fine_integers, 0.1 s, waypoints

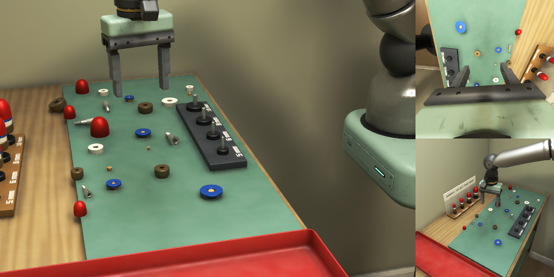R 596 97 1055, -1 3 -100, 98 19 0, 72. Camera 738 1160 1435, -22 -89 -41, -97 24 -1
59602,9713,105456,-19817,-24071,-275,7160

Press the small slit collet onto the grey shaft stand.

62303,9818,103535,-19091,-22984,-1864,3160
